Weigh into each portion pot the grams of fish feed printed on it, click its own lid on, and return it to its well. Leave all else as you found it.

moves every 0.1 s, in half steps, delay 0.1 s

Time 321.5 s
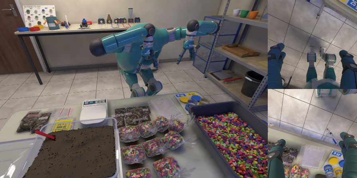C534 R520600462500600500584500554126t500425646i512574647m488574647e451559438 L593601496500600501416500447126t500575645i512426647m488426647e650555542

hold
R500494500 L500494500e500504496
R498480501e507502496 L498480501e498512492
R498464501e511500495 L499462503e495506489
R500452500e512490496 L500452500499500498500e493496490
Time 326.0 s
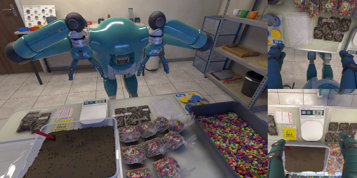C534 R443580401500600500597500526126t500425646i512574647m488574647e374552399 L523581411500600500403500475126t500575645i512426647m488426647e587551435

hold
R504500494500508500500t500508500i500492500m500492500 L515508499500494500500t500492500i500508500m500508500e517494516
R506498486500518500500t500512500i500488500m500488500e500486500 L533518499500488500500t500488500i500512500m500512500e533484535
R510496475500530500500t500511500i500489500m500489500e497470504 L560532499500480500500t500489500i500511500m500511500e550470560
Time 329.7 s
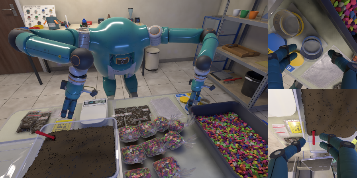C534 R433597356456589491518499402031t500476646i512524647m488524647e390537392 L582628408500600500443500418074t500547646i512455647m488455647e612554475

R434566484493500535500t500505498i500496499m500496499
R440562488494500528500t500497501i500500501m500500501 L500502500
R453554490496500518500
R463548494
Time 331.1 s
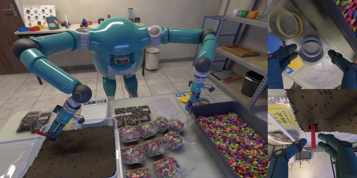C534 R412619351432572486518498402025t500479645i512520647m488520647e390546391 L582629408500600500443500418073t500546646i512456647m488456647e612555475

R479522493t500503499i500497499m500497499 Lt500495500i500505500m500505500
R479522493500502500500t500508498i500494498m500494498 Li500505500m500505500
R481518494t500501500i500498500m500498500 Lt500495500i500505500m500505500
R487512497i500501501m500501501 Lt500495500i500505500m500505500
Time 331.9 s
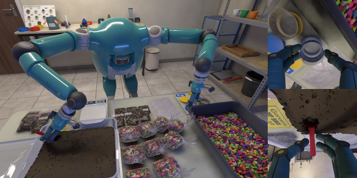C534 R406625349432572487517498401016t500483645i512516647m488516647e388549391 L582629408500600500443500418051t500535646i512467647m488467647e612555475

Rt500498501 Lt500499500i500501500m500501500
Lt500494499i500504499m500504499
Lt500489497i500508498m500508498
Lt500485496i500511497m500511497
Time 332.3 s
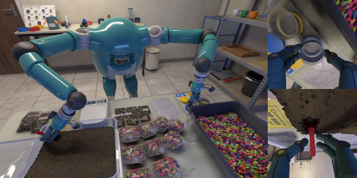C534 R406625349432572487516498401018t500482646i512517647m488517647e388549391 L582629408500600500443500418048t500534646i512468647m488469647e612555475

Lm500510498
Li500512498m500511498
R498502501498500501500
Li500511498
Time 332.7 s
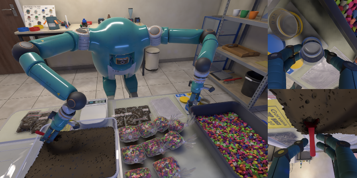C534 R406625349432572487516498401018t500482646i512517647m488517647e388549391 L582629408500600500443500418045t500532645i512469646m488470646e612555475

hold
R500502500t500500499
hold
hold
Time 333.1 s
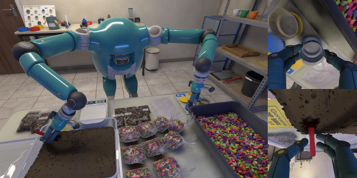C534 R406625349432572487516498401018t500482646i512517647m488517647e388549391 L582629408500600500443500418045t500532645i512469647m488470646e612555475

hold
hold
hold
Rt500499501
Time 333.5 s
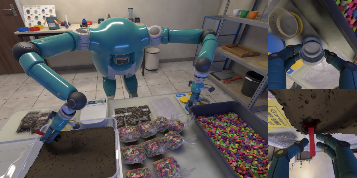C534 R406625349432572487516498401017t500482645i512517647m488517647e388549391 L582629408500600500443500418045t500532645i512469647m488470646e612555475

hold
hold
Rt500505500i500495500m500495500
hold
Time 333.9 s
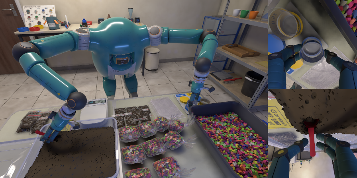C534 R406625349432572487516498401018t500482646i512517647m488517647e388549391 L582629408500600500443500418045t500532645i512469647m488470646e612555475

Rt500505500i500495500m500495500
Rt500501500i500499500m500499500
Rt500509496i500494497m500493497
Rt500519491i500486494m500486494
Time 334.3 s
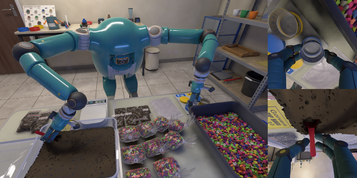C534 R406625349432572487517498401012t500485646i512514647m488514647e388549391 L582629408500600500443500418045t500532645i512469647m488470646e612555475

Rt500526485i500480490m500479490
Rt500524487i500481491m500481491
Rt500517492i500485494m500485494
hold
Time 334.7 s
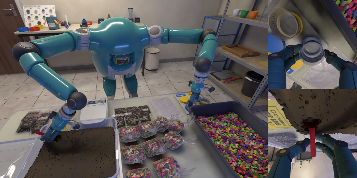C534 R406625349431572487517498401008t500487645i512513646m488513646e388549391 L582629408500600500443500418045t500532645i512469647m488470646e612555475

hold
hold
hold
hold
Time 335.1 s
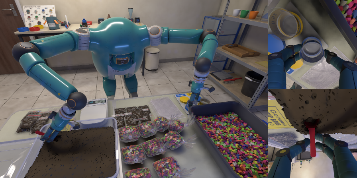C534 R406625349431572487517498401009t500487645i512513646m488513646e388549391 L582629408500600500443500418045t500532645i512469647m488470646e612555475

hold
hold
hold
hold
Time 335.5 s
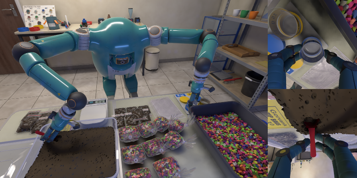C534 R406625349431572487517498401009t500487645i512513646m488513646e388549391 L582629408500600500443500418045t500532645i512469647m488470646e612555475

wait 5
R500496500501500497500 L500492500
R500490500501500493500 L498482501
R500478500502500486500 L498466501
R500470500503498479500 L495452503
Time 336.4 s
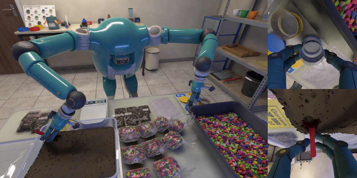C534 R406624349433573487516498401009t500487645i512513646m488513646e387549392 L582628408500600500443500418045t500532645i512469647m488470646e612554475

R502462499502496472500e454468525 L483440506
R501460497504492469500e452464533 L469436509
R502460495506486468500 L441446507
R501466493507478470500 L412462504
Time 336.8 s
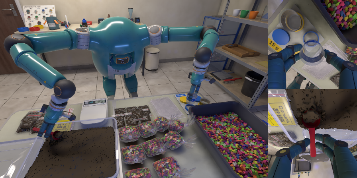C534 R407617349449585487519496402009t500487645i512513646m488513646e378542397 L579615409500600499443500418045t500532645i512469647m488470646e611549476

R505466488506468472500 L386472496
R507472487504462478500 L372484495e471520416
R512480483504456487500 L369494488e461522403
R515486481504450494500 L368498481e444524392
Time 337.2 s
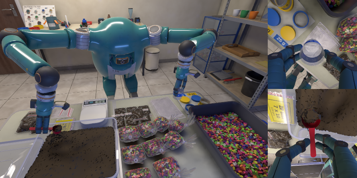C534 R408611347470594482539495408009t500487645i512513646m488513646e369539404 L556609409501600500443500418045t500532645i512469647m488470646e608552464

R519492479503446496500 L368500477501498502500
R519492479501444497500 L369498474
R519494479502444499500 L370500473
R519494479502444499500 L369500474
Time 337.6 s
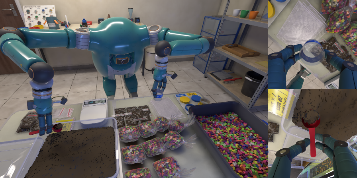C534 R412608342482595475571495430009t500487645i512513646m488513646e367538406 L528609405500600500444500417045t500532645i512469647m488470646e593558441

R519494479502446499500 L369500474
R517492480502444499500 L369500474
R518492482502444499500 L369500474e383496440
R520492481500444500500 L369500476e379492451
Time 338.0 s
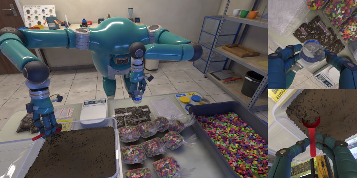C534 R417607338494596471593495464009t500487645i512513646m488513646e367539406 L500609400500600500444500417045t500532645i512469647m488470646e570560423

R522494482500444500500 L371500475
R524494486502444499500 L376504475
R528494493502444499500e508498494 L383510476
R533494499500444500500 L393518478
